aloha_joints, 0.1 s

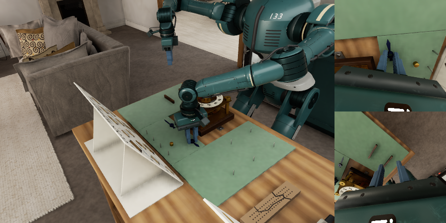R joints 116 66 -108 117 -78 91 -90, 388 -288 170, -1 0 -100, -64 -77 0, 33. L joints 90 13 -110 64 -81 72 -59, 559 76 14, 0 0 -100, 95 -31 0, 16. Torso joints 349. Base. Camera 976 634 621, -42 -72 -56, -82 56 -10
[1.576, 0.223, -1.926, 1.109, -1.406, 1.260, -1.029, 0.14, 2.022, 1.152, -1.889, 2.049, -1.359, 1.580, -1.577, 0.30, 0.349, 0.000, 0.000, 0.000]

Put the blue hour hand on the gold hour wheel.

[1.595, 0.230, -1.918, 1.122, -1.399, 1.278, -1.026, 0.00, 2.022, 1.152, -1.889, 2.050, -1.359, 1.580, -1.576, 0.30, 0.349, 0.000, 0.000, 0.000]
